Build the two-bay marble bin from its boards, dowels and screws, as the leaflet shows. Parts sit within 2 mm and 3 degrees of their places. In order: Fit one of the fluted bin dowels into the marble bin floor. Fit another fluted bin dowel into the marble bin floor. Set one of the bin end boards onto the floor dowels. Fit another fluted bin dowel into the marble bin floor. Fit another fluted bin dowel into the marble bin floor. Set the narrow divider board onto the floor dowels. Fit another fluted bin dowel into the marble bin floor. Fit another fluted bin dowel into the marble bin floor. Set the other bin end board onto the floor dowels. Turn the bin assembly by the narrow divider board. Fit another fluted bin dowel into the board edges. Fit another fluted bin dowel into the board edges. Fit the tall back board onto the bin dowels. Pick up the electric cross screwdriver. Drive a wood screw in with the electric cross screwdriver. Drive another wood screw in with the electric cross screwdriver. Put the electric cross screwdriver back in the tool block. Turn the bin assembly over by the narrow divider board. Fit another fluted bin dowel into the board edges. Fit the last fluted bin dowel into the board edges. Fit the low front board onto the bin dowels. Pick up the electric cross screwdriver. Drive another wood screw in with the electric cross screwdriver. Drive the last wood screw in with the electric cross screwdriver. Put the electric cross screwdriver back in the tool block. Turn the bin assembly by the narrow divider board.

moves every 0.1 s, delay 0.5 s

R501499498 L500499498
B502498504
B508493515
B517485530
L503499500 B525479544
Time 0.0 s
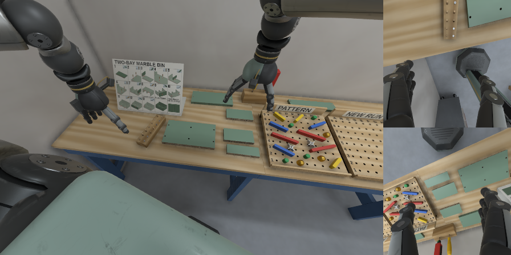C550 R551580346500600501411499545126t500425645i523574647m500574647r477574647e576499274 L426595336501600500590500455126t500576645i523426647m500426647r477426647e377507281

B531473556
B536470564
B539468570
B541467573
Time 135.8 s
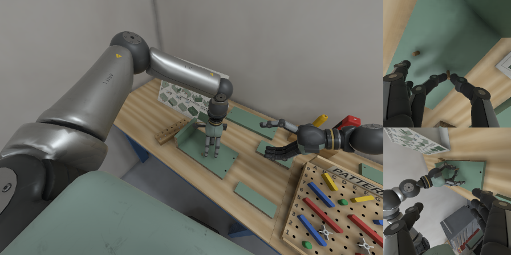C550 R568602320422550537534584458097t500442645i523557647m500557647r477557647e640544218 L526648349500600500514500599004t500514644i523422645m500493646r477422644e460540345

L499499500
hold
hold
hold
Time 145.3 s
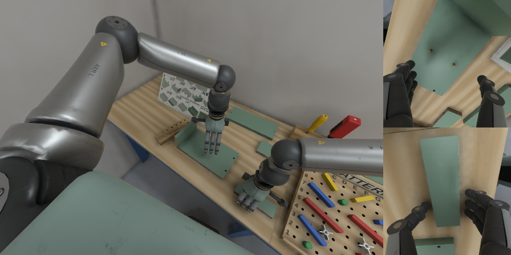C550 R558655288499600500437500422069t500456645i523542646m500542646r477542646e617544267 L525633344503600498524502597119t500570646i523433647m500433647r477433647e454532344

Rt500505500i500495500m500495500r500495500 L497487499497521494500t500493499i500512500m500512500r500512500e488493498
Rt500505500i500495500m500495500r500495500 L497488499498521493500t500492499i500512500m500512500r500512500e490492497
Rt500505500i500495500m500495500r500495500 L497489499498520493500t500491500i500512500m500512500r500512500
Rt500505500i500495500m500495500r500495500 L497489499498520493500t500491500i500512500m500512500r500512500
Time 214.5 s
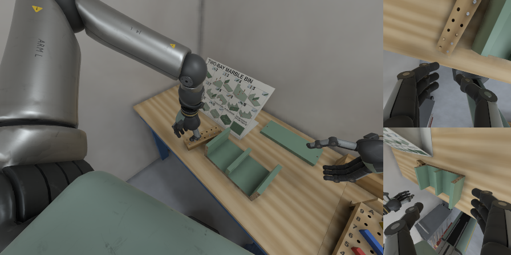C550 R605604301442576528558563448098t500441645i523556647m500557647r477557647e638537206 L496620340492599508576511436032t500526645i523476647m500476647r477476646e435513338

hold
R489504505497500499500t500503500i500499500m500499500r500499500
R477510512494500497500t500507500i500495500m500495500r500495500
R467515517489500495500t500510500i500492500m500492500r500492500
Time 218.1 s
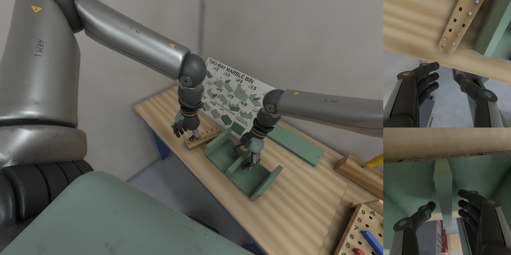C550 R556645321475593472565495424045t500468645i523530647m500530647r477530647e601543280 L496621339492599507576511436032t500526645i523476647m500476647r477476646e437513337

Rt500505500i500495500m500495500r500495500
R500499499t500505500i500495500m500495500r500495500
Rt500505500i500495500m500495500r500495500
Rt500505500i500495500m500495500r500495500
Rt500505500i500495500m500495500r500495500
Rt500505500i500495500m500495500r500495500
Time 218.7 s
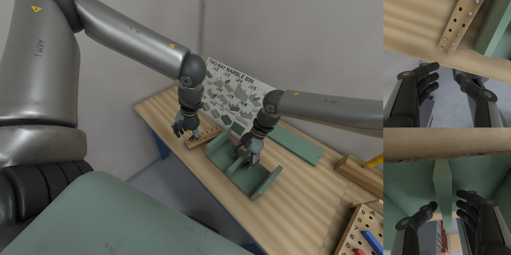C550 R556646321475593472565495424035t500472645i523526647m500525647r477525647e601543280 L496621339492599507576511436032t500526645i523476647m500476647r477476646e437513337

Rt500505500i500495500m500495500r500495500
Rt500505500i500495500m500494500r500495500
Rt500501500i500495500m500494500r500495500
Rt500499500i500495500m500494500r500495500
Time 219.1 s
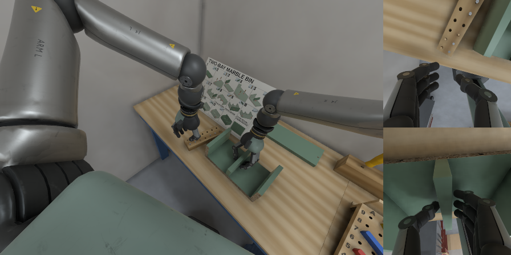C550 R556645321475593472565495424024t500478645i523520647m500519647r477519647e601543280 L496621339492599507576511436032t500526645i523476647m500476647r477476646e437513337

Ri500495500m500499500r500499500
Rt500509497i500497499m500496498r500496498
Rt500524490i500491496m500489495r500489496
Rt500536480i500484492m500481491r500482492
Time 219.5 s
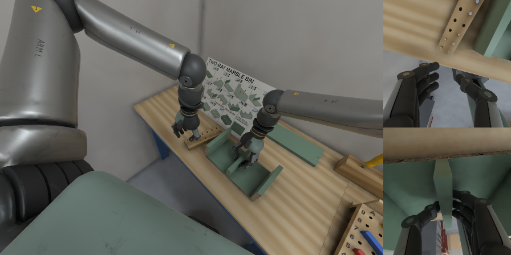C550 R556645321475593472565495424016t500481645i523515647m500514647r477514647e601543280 L496621339492599507576511436032t500526645i523476647m500476647r477476646e437513337

Rt500537477i500481491m500479490r500480491
Ri500480491m500478490r500479490
R500497499
R500491499
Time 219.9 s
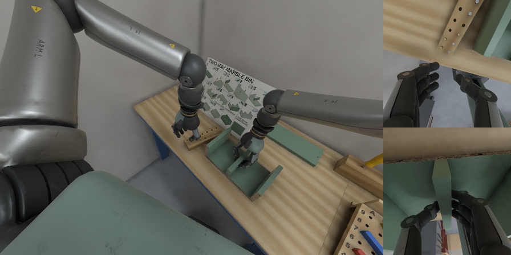C550 R556645321475593472565495424013t500482645i523513647m500513647r477513647e601543280 L496621339492599507576511436032t500526645i523476647m500476647r477476646e437513337

R500483499
R500472499
R501466498
R501471499
R500482499
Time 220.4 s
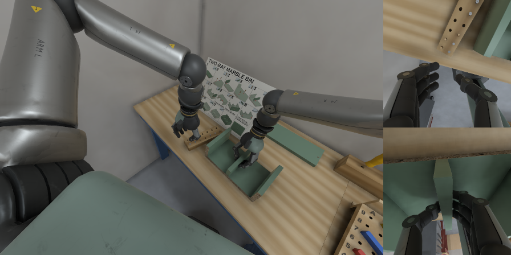C550 R556645321475593472565495424012t500483644i523513646m500512647r477513647e601543280 L496621339492599507576511436032t500526645i523476647m500476647r477476646e437513337

hold
R500496500
hold
hold
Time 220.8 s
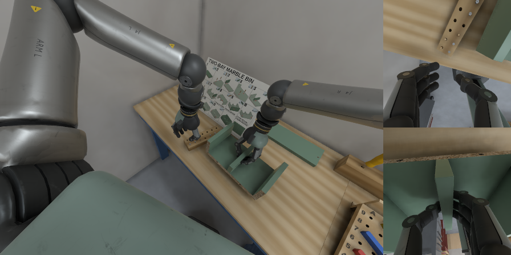C550 R556635321475593472565495424011t500484644i523513647m500513647r477513647e602538278 L496621339492599507576511436032t500526645i523476647m500476647r477476646e436513337

hold
hold
R500497498
hold
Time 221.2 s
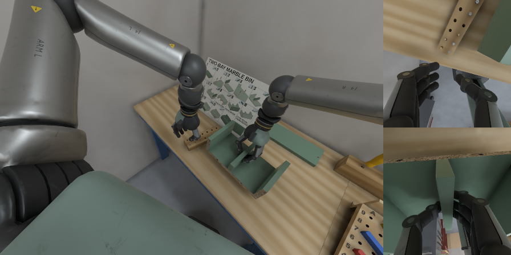C550 R556633321475593472565495424011t500484644i523513647m500513647r477513647e602535278 L496621339492599507576511436032t500526645i523476647m500476647r477476646e436513337

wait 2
B500501498
Rt500535479i500479490m500478489 B497509487
B494520470
B492528457
B492529457
